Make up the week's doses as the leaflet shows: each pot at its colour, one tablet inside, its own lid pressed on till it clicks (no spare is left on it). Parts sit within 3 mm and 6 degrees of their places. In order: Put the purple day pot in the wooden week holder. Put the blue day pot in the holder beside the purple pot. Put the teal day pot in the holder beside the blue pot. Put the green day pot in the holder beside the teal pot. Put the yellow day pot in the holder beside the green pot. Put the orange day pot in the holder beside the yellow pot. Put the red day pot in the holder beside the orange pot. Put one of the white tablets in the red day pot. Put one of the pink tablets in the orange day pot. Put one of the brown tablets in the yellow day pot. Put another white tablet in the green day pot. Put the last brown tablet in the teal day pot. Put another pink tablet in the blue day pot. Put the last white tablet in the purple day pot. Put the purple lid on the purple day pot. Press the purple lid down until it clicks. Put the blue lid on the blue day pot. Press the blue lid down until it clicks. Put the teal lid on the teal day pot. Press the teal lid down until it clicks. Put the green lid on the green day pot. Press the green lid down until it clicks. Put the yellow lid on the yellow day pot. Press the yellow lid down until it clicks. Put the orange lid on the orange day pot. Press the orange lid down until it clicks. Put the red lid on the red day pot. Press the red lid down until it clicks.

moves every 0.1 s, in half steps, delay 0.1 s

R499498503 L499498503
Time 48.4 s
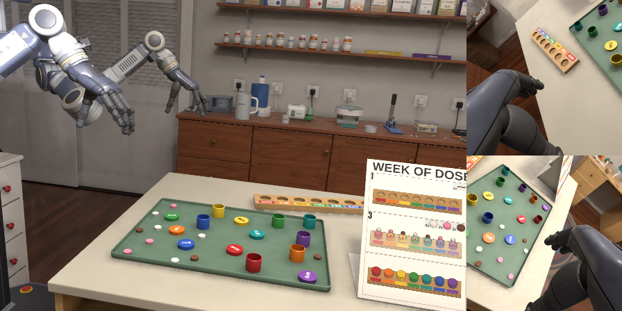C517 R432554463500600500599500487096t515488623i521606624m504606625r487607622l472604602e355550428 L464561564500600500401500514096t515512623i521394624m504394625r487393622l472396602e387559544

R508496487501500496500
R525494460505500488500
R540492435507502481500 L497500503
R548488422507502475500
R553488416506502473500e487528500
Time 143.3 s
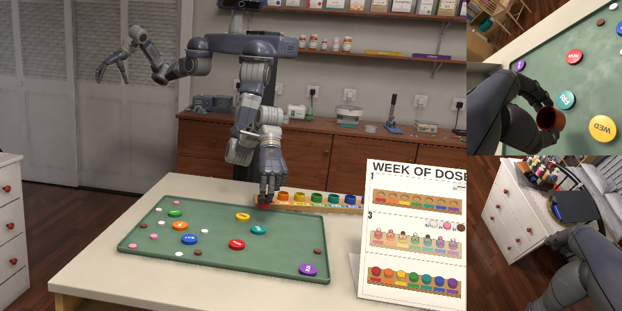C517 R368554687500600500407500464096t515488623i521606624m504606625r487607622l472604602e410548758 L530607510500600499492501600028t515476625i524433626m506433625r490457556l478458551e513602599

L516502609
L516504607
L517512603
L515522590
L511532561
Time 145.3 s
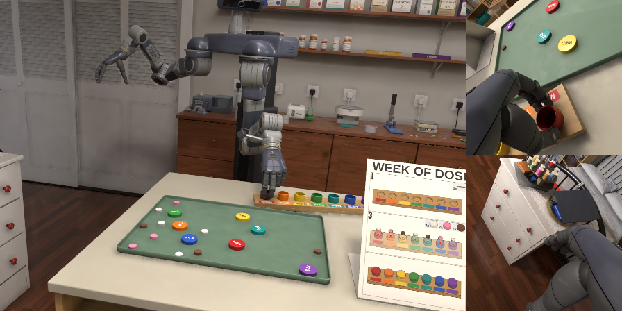C517 R368554687500600500407500464096t515488623i521606624m504606625r487607622l472604602e410548757 L535619545500600500492500600028t515476624i524433626m506433625r490457556l478458551e525602639

L502502500
hold
Lt502484496
Lt501493499i499505499m500503499
Lt500501500i500499500m500499500
Lt500502500i500498500m500498500
Lt500502500i500497500m500497500
Lt500503500i500496500m500496500
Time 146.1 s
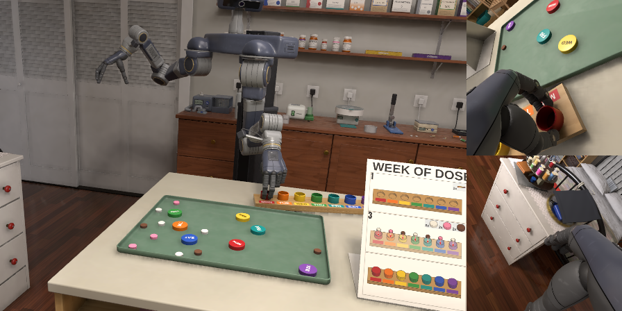C517 R368554687500600500407500464096t515488623i521606624m504606625r487607622l472604602e410548757 L535619545500600500492500600033t514479624i524431626m507431625r490457556l478458551e525602639

Lt500508500i500489500m500492500r500501502l500501501
Lt501506500i500491499r500502506l501502505
Lt501503500i499495499r500501504l500501504
Lr500503504l501502504
Lr500502504l501502503
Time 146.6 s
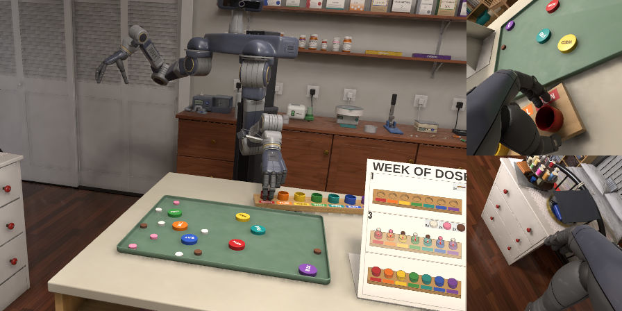C517 R368554687500600500407500464096t515488623i521606624m504606625r487607622l472604602e410548757 L535619545500600500492500600048t515485624i524421625m507422625r490459561l478460555e525602639

L502486500l501501503
L502468500
L502452498r500500502l500500501
L502446500r500499502l500500501
L502460500
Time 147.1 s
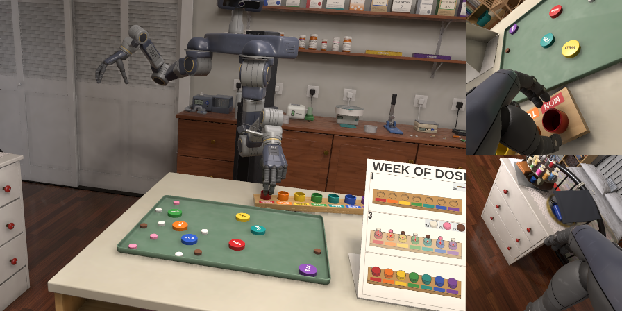C517 R368554687500600500407500464096t515488623i521606624m504606625r487607622l472604602e410548757 L535612545500600500492500600048t515485624i523421625m507422625r490461565l479462559e522604632

hold
hold
hold
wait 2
L502500498
hold
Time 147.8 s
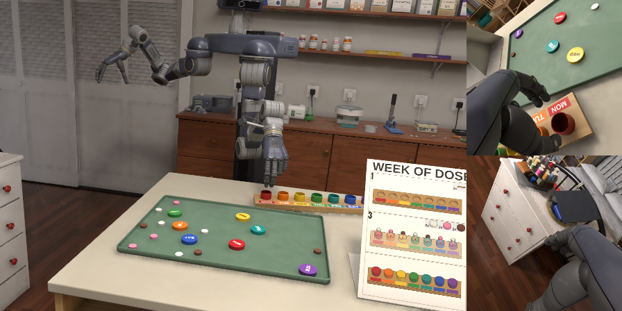C517 R368554687500600500407500464096t515488623i521606624m504606625r487607622l472604602e410548757 L535608545500600500492500600048t515485624i523421625m507422625r490460566l479461559e522604629

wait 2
Lt500501500i500498501m499501500
Lt500508501i498490502m498514492
Lt500518501i495481501m498526477
Lt500523499i494479498m500530463
Lt500518497i494485496m502518461
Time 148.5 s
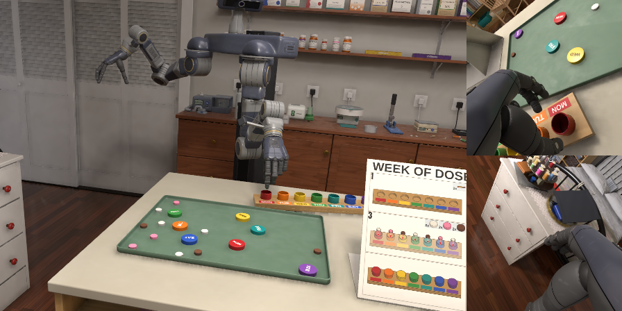C517 R368554687500600500407500464096t515488623i521606624m504606625r487607622l472604602e410548757 L535608544500600500492500600059t515499626i520405627m504445608r490460566l479461559e522604629

hold
hold
Lm500500497
hold
Lm500500499
hold
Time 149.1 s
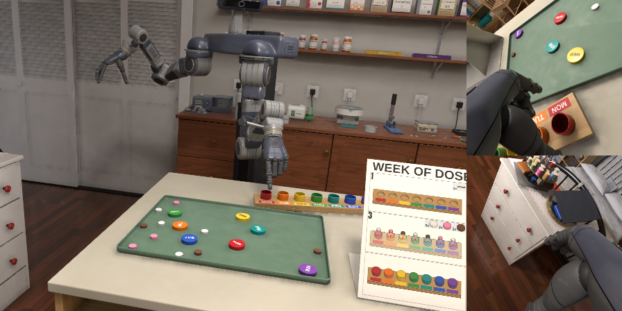C517 R368554687500600500407500464096t515488623i521606624m504606625r487607622l472604602e410548757 L535608544500600500492500600070t515512623i515398625m506456574r490460566l479461559e522604629

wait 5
L476504489500502500500t500494502i499503501
L445506477500504500500t501484501i500511500
L424506469500506500500t500483497i500511500
L413506465500508502500t500488495i500509496
L409506464500508502500t500491489i500511485
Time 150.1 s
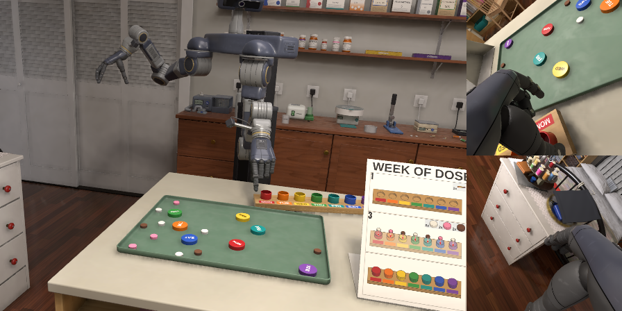C517 R368554687500600500407500464096t515488623i521606624m504606625r487607622l472604602e410548757 L519610538500600500496500600045t515494621i515411624m506456574r490460566l479461559e522605625

L409506464500508500500t501490486i501512483
L409506464500508500500t501488488i501509487
L407508464500508502500t501488494i501510496
L409508464498508502500t499499499i500500499
L409506466498510500500t500496498i501504498m500500498r500500498l500499499
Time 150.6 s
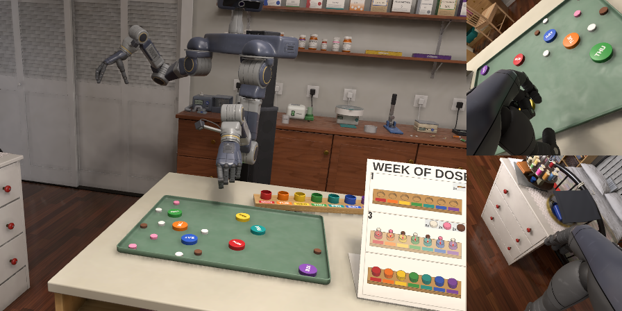C517 R368554687500600500407500464096t515488623i521606624m504606625r487607622l472604602e410548758 L493612528500600500504500600022t516479607i517427608m506456574r490460566l479461559e517605614

L409506466500510500500t500499499i500504500m500500499r499500500l500500501
L409506464500508502500t501498500m500500501l500500501
L409506464500508502500t501498500i500502501m500500501r500500501
L409508464500508500500t500497499i500502499r500500499l500500499
L411514465498508500500t500498500i500500499r501500500l501500500
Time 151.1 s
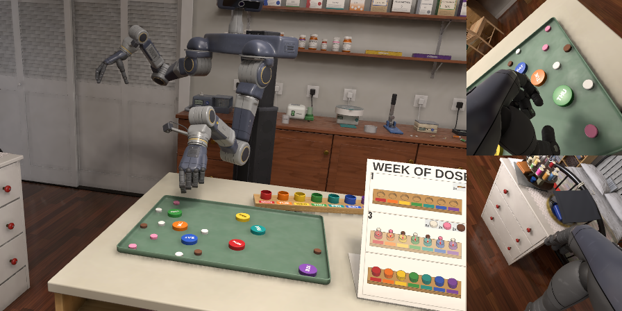C517 R368554687500600500407500464096t515488623i521606624m504606625r487607622l472604602e410548758 L468614518500600501512499599017t517475606i517431607m506457574r490460566l479461560e506601602

L419522468498508502500t500499499i500503499m500500499r500500499
L441534479500508502500t500501501i500499501m500500501r500500501
L468540488m500500501
L489526496
L500508500
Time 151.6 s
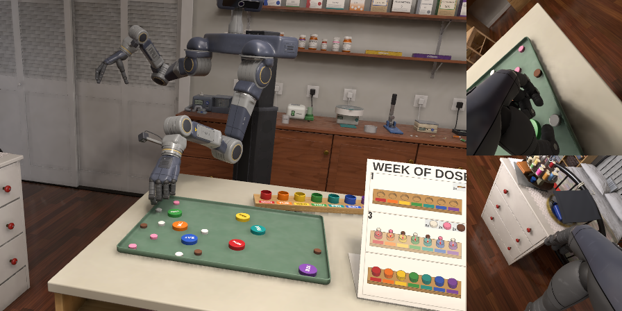C517 R368554687500600500407500464096t515488623i521606624m504606625r487607622l472604602e410548758 L453622513500600501517499599017t517475607i517431608m506457575r490460566l479461560e501599598

Lm500500499
hold
hold
hold
L506520499
L508538500500502500500
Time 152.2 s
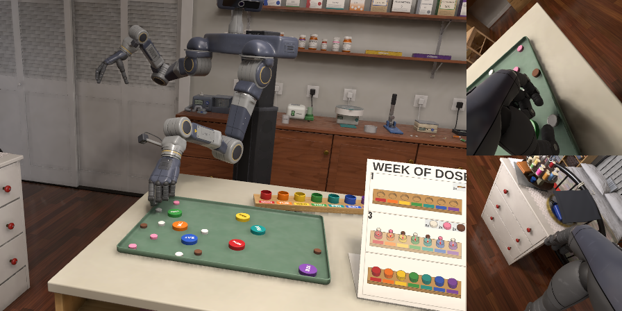C517 R368554687500600500407500464096t515488623i521606624m504606625r487607622l472604602e410548758 L454623513500600500517500599017t517476607i517431608m506457574r490460566l479461560e502599598

L506538501
L504528501
L502516500
hold
L502506500500500500500
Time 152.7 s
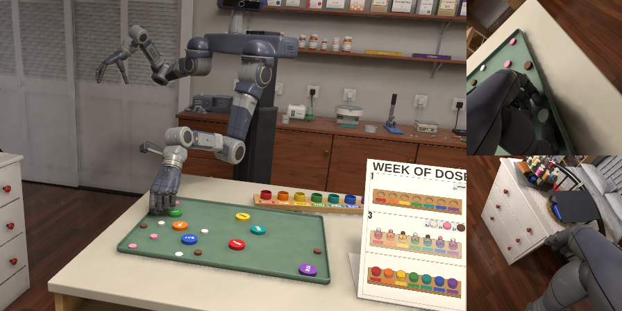C517 R368554687500600500407500464096t515488623i521606624m504606625r487607622l472604602e410548758 L454629513500600500518500598017t517475606i517431607m506457574r490460567l479461560e503600600

hold
Lt501496500i500503501
Lt501495500i500504501
Li501505501
L504506503i500505500
Lt500498500i500504500
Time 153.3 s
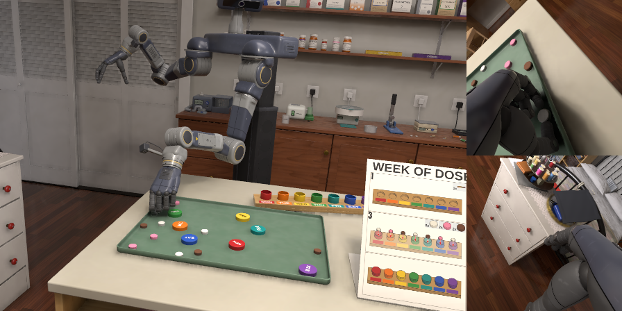C517 R368554687500600500407500464096t515488623i521606624m504606625r487607622l472604602e410548758 L454629513500600499518501598009t517471606i518437607m506457574r490460567l479461560e503600600

Li500504500
Lt500497501i500504501
Lt500500499i500501500r500500499
Lt500498499i500502499m500500497r500500497l500500498
Ll500500497
L504502503t500497499i500503499m500500497r500500497
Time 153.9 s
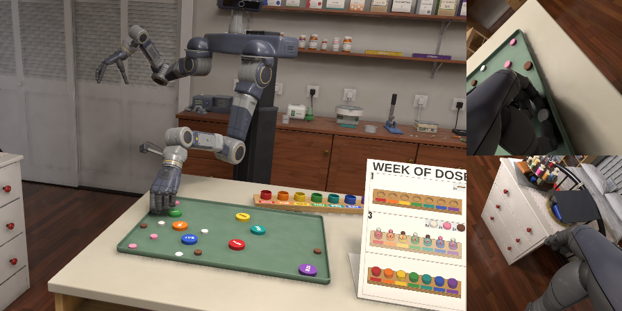C517 R368554687500600500407500464096t515488623i521606624m504606625r487607622l472604602e410548758 L454629513500600499518501598007t517469606i518439607m506457572r490460565l479461558e503600600

L504484503m500500497r500500497l501500497
L506462501t500498499i500504499m500500497r500500497
L521440506500498500500i501504499m500500497r500500497l500499498
L544434516500496500500
L570454528500494500500m500500497r500499498l500499498
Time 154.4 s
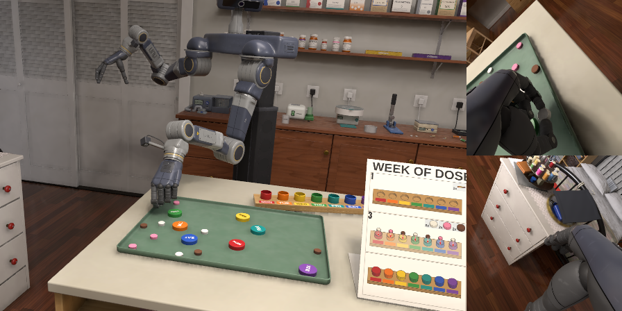C517 R368554687500600500407500464096t515488623i521606624m504606625r487607622l472604602e410548758 L457620514500600500517500599006t518468606i518439608m506456567r490460560l479460555e503600600

L589478533500492500500
L597494537502490500500
L599500537502490500500m500499499r500499499l500499499
L598502539500492500500
L599500537500492500500
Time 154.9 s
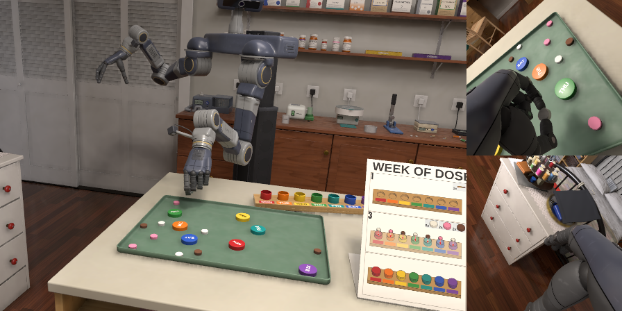C517 R368554687500600500407500464096t515488623i521606624m504606625r487607622l472604602e410548758 L481616524499600500509500600006t518468606i518439608m506456564r490459558l479459553e515605612

L597500537502492498500i500505498r499499499
L597500537502490498500
L599500537500490500500
L599500537500492500500
L597502537500492500500
